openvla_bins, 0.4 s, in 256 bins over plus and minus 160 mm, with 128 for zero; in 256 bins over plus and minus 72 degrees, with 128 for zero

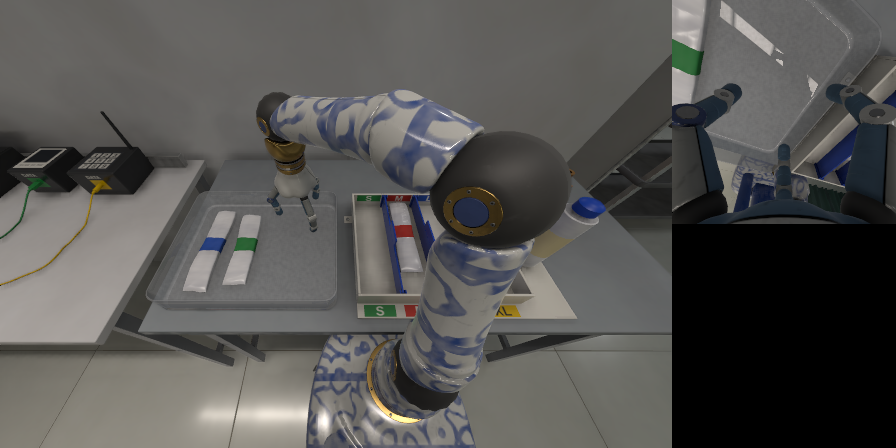R -87 -35 580, 3 57 82, 100 -1 -2, 104, tips 0 -60 147, 52 30 147, -52 30 147. Base. Head 0 52. Camera 569, 0 -62 -78

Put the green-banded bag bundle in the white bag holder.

53 134 130 126 128 128 188 128 128 128 128 128 128 128 128 128 128 128 128 128 128
